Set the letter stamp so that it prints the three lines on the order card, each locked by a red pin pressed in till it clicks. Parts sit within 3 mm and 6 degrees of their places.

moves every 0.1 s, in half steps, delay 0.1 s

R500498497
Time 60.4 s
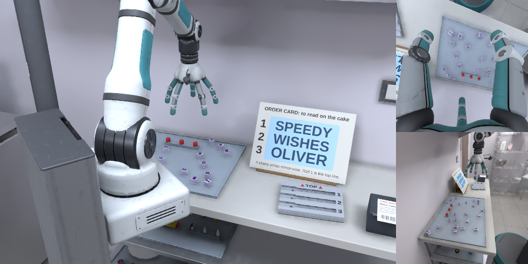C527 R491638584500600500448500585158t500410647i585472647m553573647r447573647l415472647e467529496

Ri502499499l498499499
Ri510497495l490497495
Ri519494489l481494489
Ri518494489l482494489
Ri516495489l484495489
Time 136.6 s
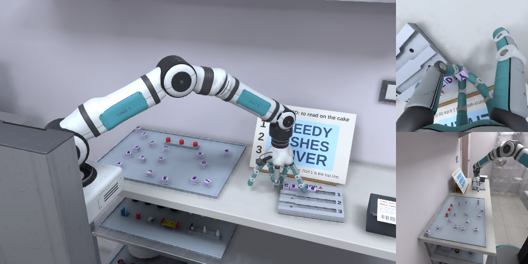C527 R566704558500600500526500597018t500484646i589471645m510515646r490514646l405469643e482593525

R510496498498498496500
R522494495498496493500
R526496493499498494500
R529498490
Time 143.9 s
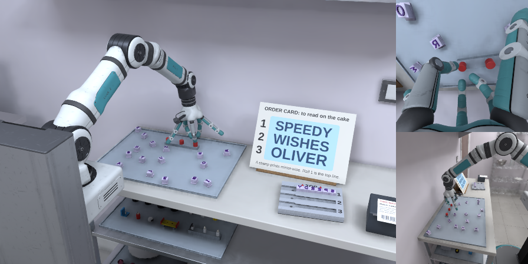C527 R493700639513599496495504600031t500476646i611464631m514519647r486519647l387464629e443585564

hold
hold
hold
R500502497
R500506497
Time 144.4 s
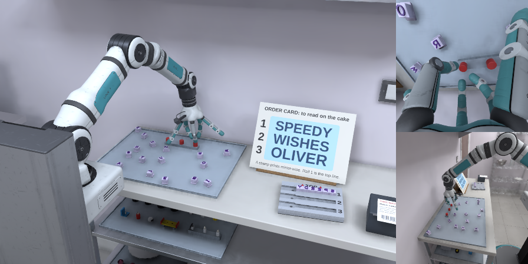C527 R493700638513599496495504600031t500476646i611464631m514519647r486519647l387464629e443586564

R501516496
R501520496t500501500i502499498m499499500r501499500
R500518497i501499498m499498499r501498499
R500510500t500506497i499500500m496495497r504495497l502501502
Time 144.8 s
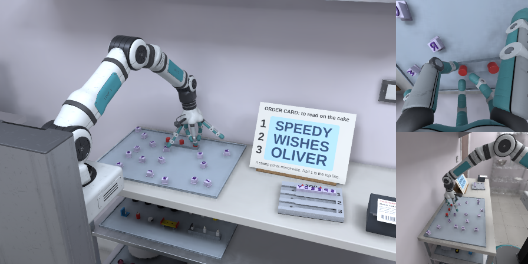C527 R493704638513599496495505600031t500476646i611464631m514519647r487519647l387464629e444587564

Rt500502500i501499498m499498500r501498500l501500500
R500500497t500503501i503499497m498498501r502498501
Rr501499502l499499499
Rt500503501m498497501r502497501
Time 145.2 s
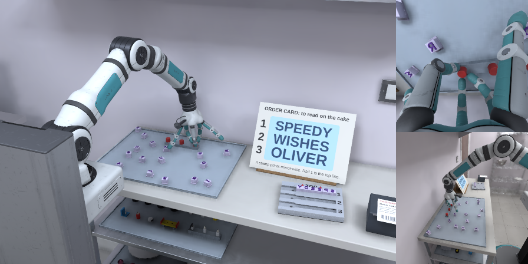C527 R493705638513599496495504600023t500480646i609464633m512516646r489516646l389464630e444588565

Rt500505500m498496500r502497500
Rt500506497i503499497m497495497r503495497l501501501
Rt500501500m499499500r501498500
Rt500505498m497496498r503496498
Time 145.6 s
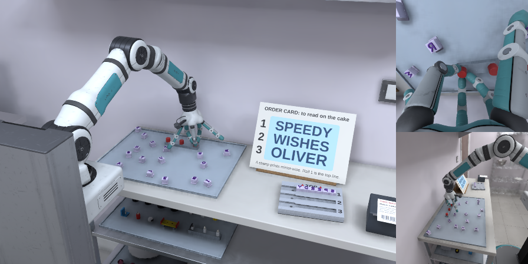C527 R493705638513599496495504600017t500483646i609464632m510513646r491513646l388464630e444588565

Rt500511494i500501500m494492495r506492495l504501503
R501496498t500516491i497501503m491488492r509488492l506502505
R501488498t500513492i495502504m493490493r508490493l506502505
R502476494t500511494i495501504m493491494r507491494l506502505
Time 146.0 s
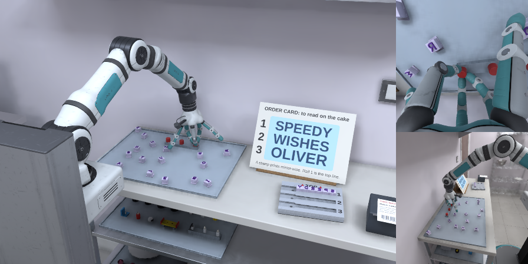C527 R493705638513599496495504600015t500485646i606466635m509512646r491512646l392465633e444588565

R512460482i495501503m494491494l506502505
R527450463i495501503l506502504
R551462433i496501503r506491494l506502504
R573480407i494502504m494492495l507502504
